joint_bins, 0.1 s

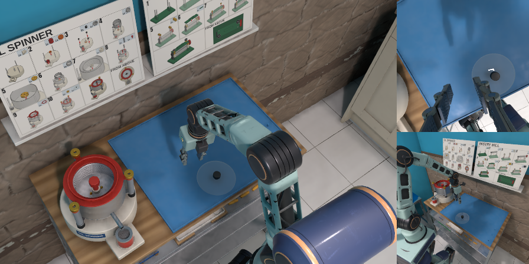R joints -6 14 -26 116 7 45 5, 447 -132 167, 9 -5 -99, -48 -88 0, 44. Torso joints 303. Base. Camera -3 525 1445, 32 -48 -82, -78 -62 6

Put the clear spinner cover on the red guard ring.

137 130 127 133 132 125 115 81 128 128 128 128
